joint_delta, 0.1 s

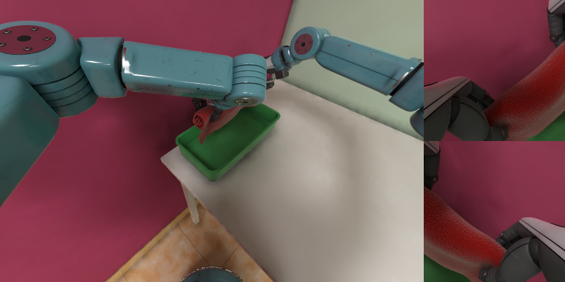R joints 99 32 -87 69 99 -47 -9, 669 -116 962, 4 16 -99, 72 68 14, 20, tips 16 29 125, 21 64 126, 4 64 125. L joints 109 0 -100 88 61 -106 129, 550 8 961, 17 3 -99, -72 -68 -14, 19, tips 14 -31 124, 21 -64 125, 4 -65 125. Torso joints 242. Base. Head 0 50. Camera 172 0 1292, 64 0 -77, 0 -100 0

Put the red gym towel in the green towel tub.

R487502505502497520494497t499503499i500498499m500499499 L496498488500487500505485t502496499i500503499m500502499 B500500500
